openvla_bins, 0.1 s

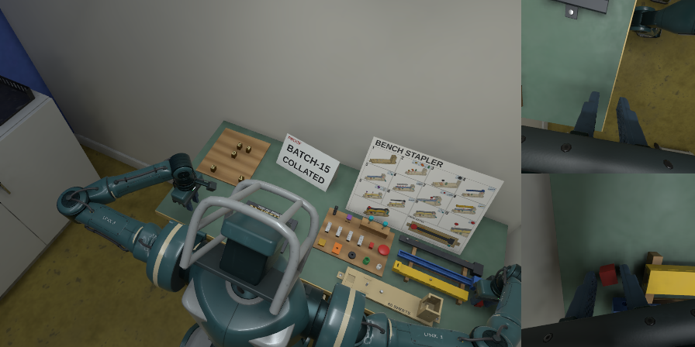R 702 410 1164, -2 59 80, -98 -15 9, 32. L -228 101 1225, 1 59 81, -45 73 -52, 25. Base. Camera 1203, 1 -59 -81

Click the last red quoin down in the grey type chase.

128 128 128 129 128 128 0 128 128 128 128 128 128 58 128 128 128
